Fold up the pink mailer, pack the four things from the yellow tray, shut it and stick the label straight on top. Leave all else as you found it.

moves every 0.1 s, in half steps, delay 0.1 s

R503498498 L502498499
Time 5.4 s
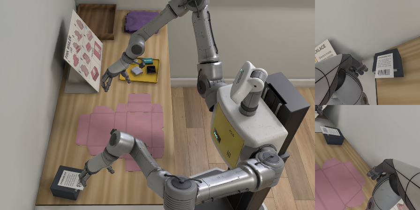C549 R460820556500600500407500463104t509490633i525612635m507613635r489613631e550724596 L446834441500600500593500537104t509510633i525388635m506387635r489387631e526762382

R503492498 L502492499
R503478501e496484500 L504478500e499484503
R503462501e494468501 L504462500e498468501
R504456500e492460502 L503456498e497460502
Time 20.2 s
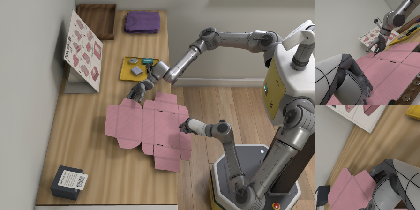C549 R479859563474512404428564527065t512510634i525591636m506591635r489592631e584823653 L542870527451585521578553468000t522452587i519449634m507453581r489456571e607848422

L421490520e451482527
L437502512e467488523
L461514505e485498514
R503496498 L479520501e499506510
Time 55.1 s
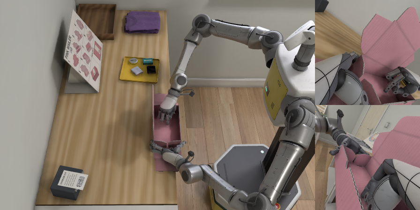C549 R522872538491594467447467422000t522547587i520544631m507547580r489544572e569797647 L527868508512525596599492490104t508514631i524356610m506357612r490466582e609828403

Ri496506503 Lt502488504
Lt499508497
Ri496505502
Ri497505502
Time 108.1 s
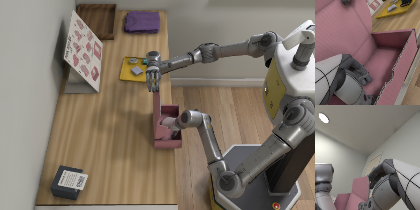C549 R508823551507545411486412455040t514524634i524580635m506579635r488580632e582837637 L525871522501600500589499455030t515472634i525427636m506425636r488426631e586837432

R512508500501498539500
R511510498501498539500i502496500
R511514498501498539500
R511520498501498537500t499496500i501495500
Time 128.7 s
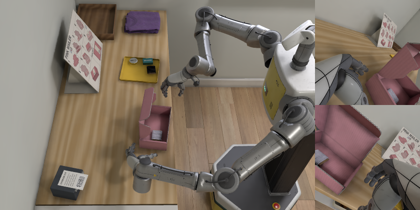C549 R529848571500600500400500504055t513515634i525587635m507587635r489587631e574790654 L494860488547541578588484455103t509508634i525389635m506389635r488389632e578819428

R462508619500492500500e575470574 Le493500507
R459508617500492500500e568476557
R452506614500494500500e559470543
R447510612501494502500
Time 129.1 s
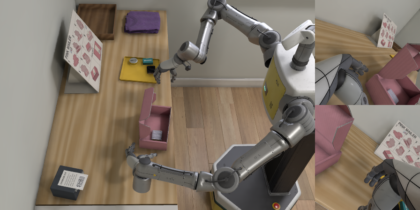C549 R519850597501600500400501498055t513515634i525587635m507587635r489587631e591783671 L494860489547541578588484455103t509508634i525389635m506389635r488389632e577818428

R442508613501492502500
R444508612498492501500
R448514607498494501500
R454524598501494502500e504496502
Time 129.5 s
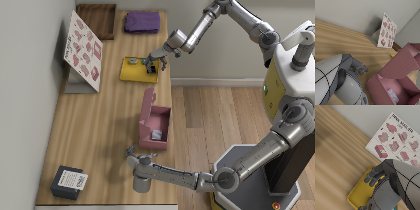C549 R507852621501600499400501492055t513515634i525587635m507587635r489587631e600779677 L494860489547541578588484455103t509508634i525389635m506389635r488389632e578819427

R467538576
R479552555
R494546532
R500520512
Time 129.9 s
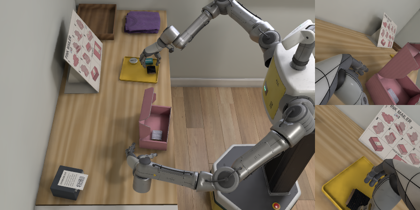C549 R500862637501600500401501489055t513515634i525587635m507587635r489587631e601780678 L494860489547541578588484455103t509508634i525389635m506389635r488389632e577818428

hold
hold
hold
hold
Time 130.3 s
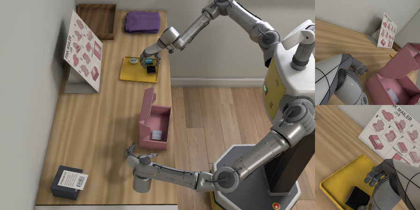C549 R500863638500600500401500490055t513515634i525587635m507587635r489587631e601782678 L494860489547541578588484455103t509508634i525389635m506389635r488389632e577818428

hold
R501498495
hold
hold
hold
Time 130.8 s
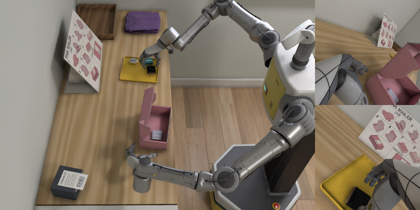C549 R500863637500600500401500490055t513515634i525587635m507587635r489587631e601782678 L494860489547541578588484455103t509508634i525389635m506389635r488389632e577818428

R506518499500504500500t500497500i500503500m500503500r500503500
R509538499500506500500
R507530500
R500508500
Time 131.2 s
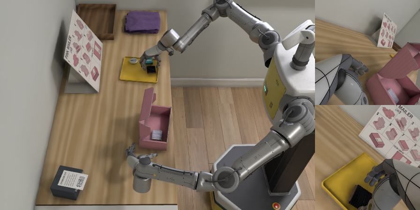C549 R501867637500600500400500492059t512513634i525589635m507589635r489589631e601785677 L494860489547541578588484455103t509508634i525389635m506389635r488389632e577818428

hold
R499498498
hold
R502502499
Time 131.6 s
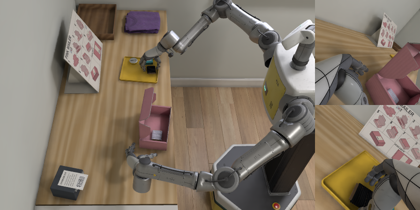C549 R500869637500600500400500492061t512512634i525589635m507590635r489590631e600786677 L494860489547541578588484455103t509508634i525389635m506389635r488389632e577818428

R502506499
R502508499
hold
R503500498t500499500
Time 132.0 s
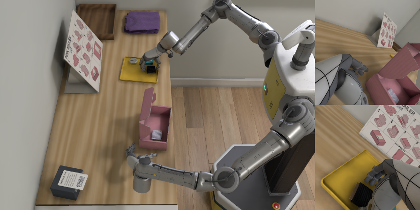C549 R500870637500600500400500492060t512513634i525589635m507590635r489590631e600787677 L494860489547541578588484455103t509508634i525389635m506389635r488389632e577818428

hold
hold
hold
Rt500503500i500497500m500497500r500498500
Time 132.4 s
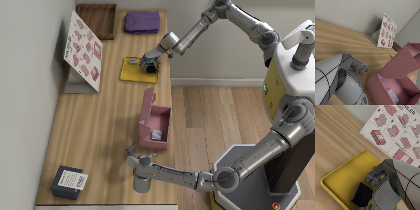C549 R500870637500600500400500492061t512512634i525589635m507590635r489590631e600787677 L494860489547541578588484455103t509508634i525389635m506389635r488389632e577818428

Rt501506500i500494500m500494500r500494500
Rt502510500i500491500m500491500r500491500
Rt502511500i500490500m500489500r500489500
Rt500502500m500493500r500493500
